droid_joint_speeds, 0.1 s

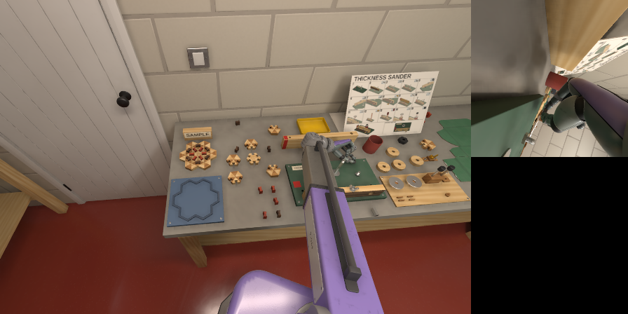R joints -8 72 213 -75 -73 29, 751 -105 45, -29 -86 -41, 95 -32 0, 0, tips 15 40 123, 16 63 122, 7 35 80, -8 30 71, -17 31 63. Torso joints 699. Base. Camera 27 196 831, 57 20 -80, 33 -94 0

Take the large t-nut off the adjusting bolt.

[0.00, 0.12, -0.025, 0.04, -0.03, -0.12, 1.00, 0.000, 0.000, 0.000, 0.000, 0.000, 0.000, 0.000, 0.000, 0.000, 0.000, 0.000, 0.000, 0.000, 0.000, 0.000, 0.000, 0.000, 0.000, 0.00]
